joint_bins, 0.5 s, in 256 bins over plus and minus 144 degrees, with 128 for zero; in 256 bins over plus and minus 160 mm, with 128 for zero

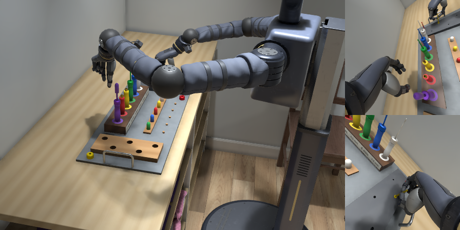R joints 63 51 -75 102 -127 47 -151, 594 -174 64, 11 6 -99, 87 47 12, 0, tips 18 35 105, 20 52 107, 6 44 72, -9 40 64, -21 39 57. L joints 89 51 -84 83 98 -59 -18, 631 238 194, 3 3 -100, -67 74 0, 40, tips 15 -20 124, 24 -74 125, 6 -74 125, -10 -41 66, -21 -39 59. Torso joints 681. Base. Camera -101 1437 854, 31 -81 -50, -92 -39 5

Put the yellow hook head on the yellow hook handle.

134 125 130 132 130 138 132 1 127 129 128 128 127 128 128 128 124 127 129 125 128 129 126 126 138 123 138 102 129 171 106 128 128 128 128 128 128 128 128 128 128 128 128 128 128 128 128 128 128 128
